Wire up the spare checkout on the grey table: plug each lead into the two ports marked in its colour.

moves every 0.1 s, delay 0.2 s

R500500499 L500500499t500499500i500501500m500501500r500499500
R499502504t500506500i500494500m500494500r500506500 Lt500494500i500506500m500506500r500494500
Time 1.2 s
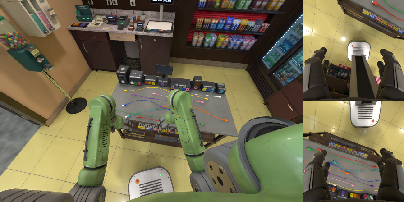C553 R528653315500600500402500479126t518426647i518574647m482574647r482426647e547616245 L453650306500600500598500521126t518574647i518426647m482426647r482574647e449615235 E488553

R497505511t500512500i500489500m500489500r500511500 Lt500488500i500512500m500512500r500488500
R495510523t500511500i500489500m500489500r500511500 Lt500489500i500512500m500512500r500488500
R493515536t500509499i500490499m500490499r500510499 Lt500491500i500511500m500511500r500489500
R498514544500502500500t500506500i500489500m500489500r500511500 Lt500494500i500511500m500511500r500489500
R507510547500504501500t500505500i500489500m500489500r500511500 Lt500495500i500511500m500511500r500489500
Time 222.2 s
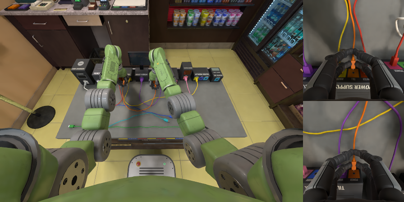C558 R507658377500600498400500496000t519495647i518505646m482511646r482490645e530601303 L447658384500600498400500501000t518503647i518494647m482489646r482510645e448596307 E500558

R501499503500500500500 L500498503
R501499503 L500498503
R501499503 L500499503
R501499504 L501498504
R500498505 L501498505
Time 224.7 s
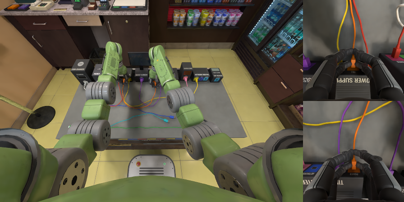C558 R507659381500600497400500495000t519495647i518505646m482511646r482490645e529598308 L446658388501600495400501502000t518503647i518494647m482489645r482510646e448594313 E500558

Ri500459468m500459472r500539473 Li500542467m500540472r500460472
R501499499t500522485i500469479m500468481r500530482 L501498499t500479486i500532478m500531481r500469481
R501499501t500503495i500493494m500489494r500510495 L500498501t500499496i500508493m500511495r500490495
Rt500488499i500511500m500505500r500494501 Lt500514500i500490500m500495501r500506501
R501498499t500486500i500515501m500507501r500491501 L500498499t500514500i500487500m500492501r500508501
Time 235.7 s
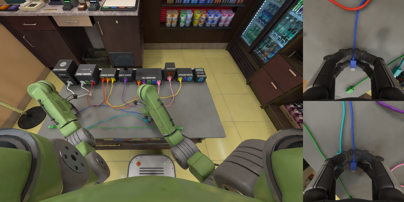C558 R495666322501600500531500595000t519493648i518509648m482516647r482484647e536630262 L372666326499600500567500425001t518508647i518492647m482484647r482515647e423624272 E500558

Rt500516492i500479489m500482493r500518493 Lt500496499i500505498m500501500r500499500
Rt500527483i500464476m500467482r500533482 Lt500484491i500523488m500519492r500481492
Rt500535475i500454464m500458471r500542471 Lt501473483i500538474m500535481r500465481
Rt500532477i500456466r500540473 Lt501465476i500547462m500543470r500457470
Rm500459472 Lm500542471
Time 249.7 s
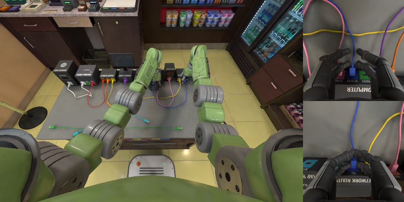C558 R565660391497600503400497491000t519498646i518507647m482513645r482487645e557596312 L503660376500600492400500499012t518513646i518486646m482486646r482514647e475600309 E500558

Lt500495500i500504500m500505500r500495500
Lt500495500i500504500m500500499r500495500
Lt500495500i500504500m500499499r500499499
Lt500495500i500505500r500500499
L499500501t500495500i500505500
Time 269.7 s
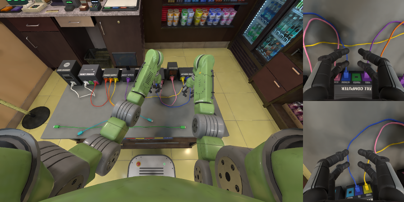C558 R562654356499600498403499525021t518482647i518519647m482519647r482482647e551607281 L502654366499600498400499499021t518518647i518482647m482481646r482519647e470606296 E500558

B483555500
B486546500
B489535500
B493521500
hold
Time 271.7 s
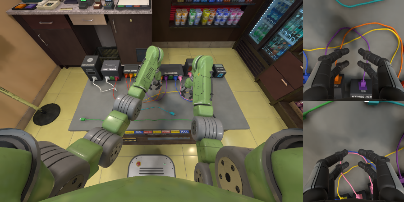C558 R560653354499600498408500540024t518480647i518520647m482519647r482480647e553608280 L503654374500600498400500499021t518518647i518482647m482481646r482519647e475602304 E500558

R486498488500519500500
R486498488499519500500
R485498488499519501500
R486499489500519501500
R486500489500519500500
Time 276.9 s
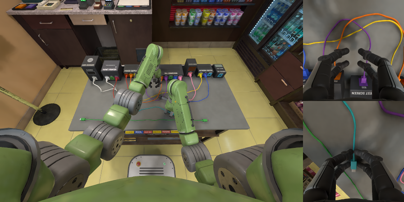C558 R530667330500600500545500589000t518493648i518508648m482516647r482485646e545629258 L503654378500600498400500499021t518518647i518482647m482481646r482519647e475600308 E500558

Rt500531479i500458469m500460476r500539476
Rt500533476i500455464m500457471r500542471
Rt500532477i500456465r500541472
hold
hold
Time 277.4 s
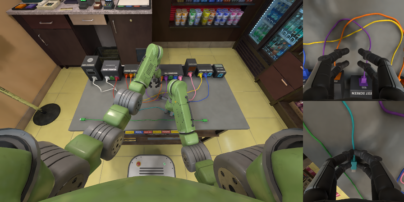C558 R530667329500600500545500589000t518496647i518506647m482513646r482488645e545629258 L503654378500600498400500499021t518518647i518482647m482481646r482519647e475600308 E500558

R500496499500499499500
R501491500500498500500 L499499498
R504484502500494500500 L499498493
R508480504500489501500 L500498487
R511480506500484501500 L500499479
R512483506501482501500 L500499473
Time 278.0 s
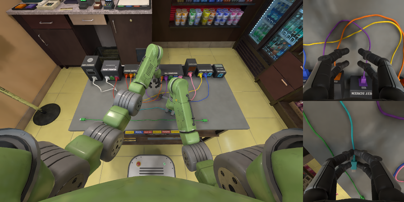C558 R531663330500600500539500592000t518496647i518506647m482513646r482488645e545627258 L503654377500600498400500499021t518518647i518482647m482481646r482519647e475600307 E500558

R513486507501482500500 L500500475
R513487506500482500500 L499501482
R510490506500486501500 L499501490
R506494504500491501500
R503496501500495500500
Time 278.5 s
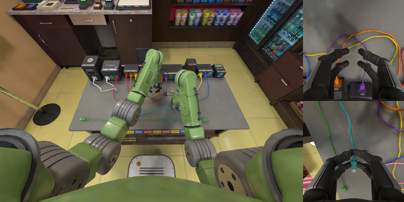C558 R538655334499600500509500600000t518496647i518506647m482513646r482488645e546619261 L503654367500600499400500499021t518518647i518482647m482481646r482519647e474607298 E500558

R501498499
hold
hold
hold
hold
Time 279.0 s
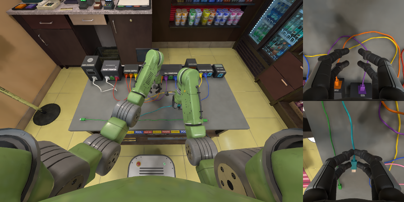C558 R539654334498600500503500600000t518496647i518506647m482513646r482488645e547617262 L503654366500600498400500499021t518518647i518482647m482481646r482519647e473607297 E500558

R499500500
hold
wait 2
B501497500
B503489500
B506477500
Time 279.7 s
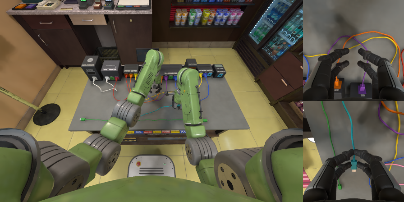C558 R539654335498600500503500600000t518496647i518506647m482513646r482488645e547617262 L503654366500600498400500499021t518518647i518482647m482481646r482519647e473607297 E500558

B509464500
B511454500
B513446500
B514442500
B515440500
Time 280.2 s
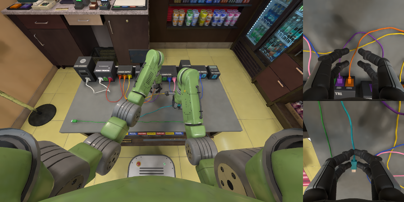C558 R540654335499600500503500600000t519496647i518506647m482513646r482488645e545617262 L504654366500600498400500499021t518518647i518482647m482481646r482519647e472607297 E500558

B515442500
B514445500
B512453500
B509461500
B507473500
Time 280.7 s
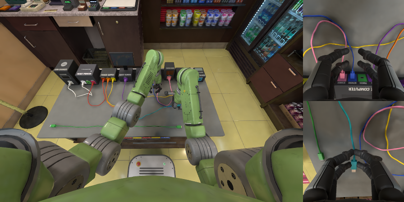C558 R539655335498600500503500600000t519496647i518506647m482513646r482488645e543617261 L503654366500600498400500499021t518518647i518482647m482481646r482519647e470607297 E500558

B504485500
hold
L496499499
hold
hold
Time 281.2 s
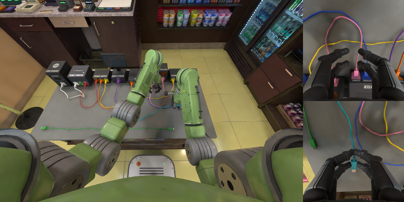C558 R538654334498600500503500600000t519496647i518506647m482513646r482488645e545617262 L502654366500600498400500499021t518518647i518482647m482481646r482519647e472607297 E500558

hold
hold
hold
hold
hold
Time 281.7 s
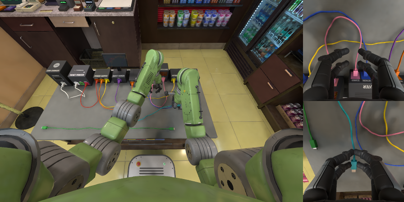C558 R539655335498600500503500600000t519496647i518506647m482513646r482488645e546617262 L503654366500600498400500499021t518518647i518482647m482481646r482519647e473607297 E500558

R501500501500497500500
R505501505500494500500
R511503510500489500500
R515503514500485500500
R517503515501482499500
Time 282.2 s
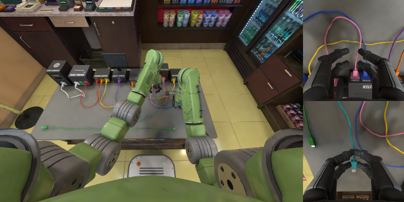C558 R540655336498600499497501600000t519496647i518506647m482513646r482488645e547617263 L503654366500600498400500499021t518518647i518482647m482481646r482519647e474607298 E500558

R517502516501481499500
R517501516501481499500
R518499517501481500500
R518499516500481500500
R518499517500481499500
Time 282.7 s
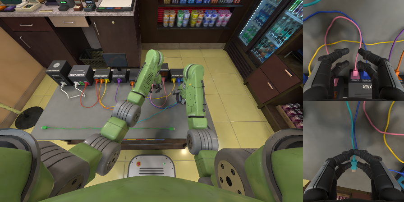C558 R549657345499600499465500594000t519496647i518506647m482513646r482488645e549616270 L503654366500600498400500499021t518518647i518482647m482481646r482519647e473607297 E500558

R518500517501481499500
R519499517501481500500
R519499517501481500500
R519499517501481499500
R519499517501481499500
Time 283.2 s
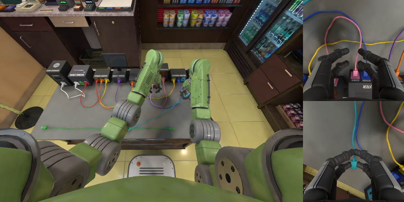C558 R559657354499600499435500576000t519496647i518506647m482513646r482488645e552612279 L503654366500600498400500499021t518518647i518482647m482481646r482519647e473607297 E500558

R519499517501481499500
R519499517501481500500
R519499517501481500500
R519498518501481500500
R520499518501481499500
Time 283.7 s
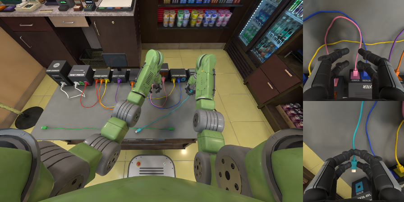C558 R570657364500600499413500549000t519496647i518506647m482513646r482488645e556608288 L503654366500600498400500499021t518518647i518482647m482481646r482519647e473607297 E500558

R519500518501481499500
R518501519501481500500
R515503519501482500500
R511506518502483500500
R506506513502487500500
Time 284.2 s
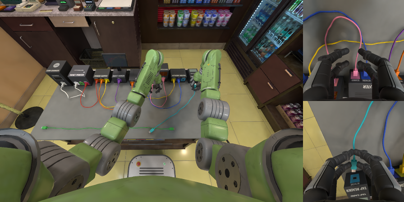C558 R580658374500600500401500517000t519496647i518506647m482513646r482488645e561602298 L503654366500600498400500499021t518518647i518482647m482481646r482519647e473607297 E500558

R502504508501492499500
R500502503501496499500
R499501500
Re501493503
R500499500500499500500
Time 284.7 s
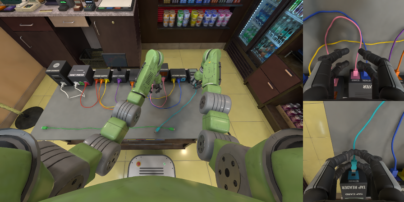C558 R583660379500600501400500500000t519496647i518506647m482513646r482488645e564600303 L503654366500600498400500499021t518518647i518482647m482481646r482519647e473607297 E500558

hold
hold
hold
hold
hold
